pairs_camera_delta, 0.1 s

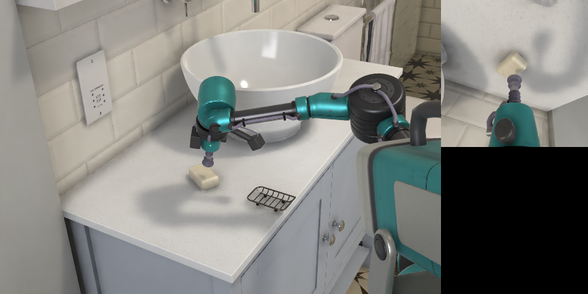R -26 33 1217, -11 67 74, -9 73 -68, 40. Camera 708, -4 -86 -51

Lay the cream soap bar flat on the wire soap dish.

position x=-3 y=+8 z=+16 rotation rx=+0.1 ry=+1.2 rz=+1.4 grip=-40
